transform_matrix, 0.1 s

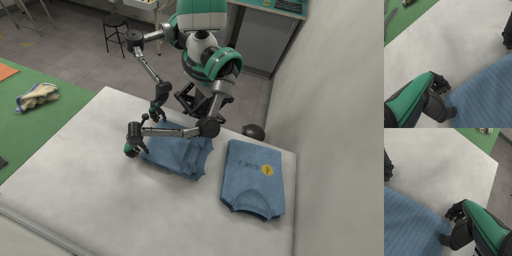R 388 128 39, -15 40 -90, 56 -72 -41, 42, tips 15 18 124, 21 75 126, 4 76 126, -13 76 122, -28 78 109. L 557 262 40, -30 29 -91, -56 72 41, 43, tips 14 -18 124, 21 -76 125, 4 -76 125, -13 -77 122, -28 -78 110. Base. Camera 629 726 856, -37 -46 -81, -84 54 7
right matrix: 0.812 0.563 -0.154 0.388 0.572 -0.716 0.400 0.128 0.115 -0.413 -0.904 0.039; gripper: 0.042; thumb: 0.015 0.018 0.124; index: 0.021 0.075 0.126; middle: 0.004 0.076 0.126; ring: -0.013 0.076 0.122; little: -0.028 0.078 0.109
left matrix: -0.770 -0.564 -0.297 0.557 -0.635 0.717 0.286 0.262 0.052 0.409 -0.911 0.040; gripper: 0.043; thumb: 0.014 -0.018 0.124; index: 0.021 -0.076 0.125; middle: 0.004 -0.076 0.125; ring: -0.013 -0.077 0.122; little: -0.028 -0.078 0.110
base: 0.000 0.000 0.000

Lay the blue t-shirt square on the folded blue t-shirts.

right matrix: 0.813 0.559 -0.162 0.388 0.573 -0.720 0.391 0.128 0.102 -0.411 -0.906 0.032; gripper: 0.043
left matrix: -0.771 -0.564 -0.296 0.557 -0.635 0.718 0.286 0.262 0.051 0.408 -0.911 0.032; thumb: 0.015 -0.018 0.124
